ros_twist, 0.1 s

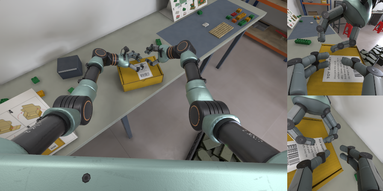R 710 -2 128, 41 71 -57, 85 -8 53, 24, tips 0 -21 146, 12 20 146, -12 19 147. L 680 30 109, 30 -86 -41, -94 -33 0, 26, tips 0 23 130, 12 -21 131, -12 -21 131. Base. Head 2 60. Camera 122 3 707, 50 2 -87, 3 -100 0

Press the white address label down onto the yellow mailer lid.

right_twist: {linear: {x: 0.002, y: 0.013, z: -0.076}, angular: {x: 0.00, y: 0.00, z: 0.00}}
right_gripper: {position: 0.024}
right_thumb: {thumb_x: 0.000, thumb_y: 0.000, thumb_z: 0.000}
right_index: {index_x: 0.000, index_y: 0.000, index_z: 0.000}
right_middle: {middle_x: 0.000, middle_y: 0.000, middle_z: 0.000}
left_twist: {linear: {x: -0.021, y: -0.025, z: -0.060}, angular: {x: 0.00, y: 0.00, z: 0.00}}
left_gripper: {position: 0.026}
left_thumb: {thumb_x: 0.000, thumb_y: 0.000, thumb_z: 0.000}
left_index: {index_x: 0.000, index_y: 0.000, index_z: 0.000}
left_middle: {middle_x: 0.000, middle_y: 0.000, middle_z: 0.000}
cmd_vel: {linear: {x: 0.000, y: 0.000}, angular: {z: 0.00}}
head: {pan: 0.00, tilt: 0.00}
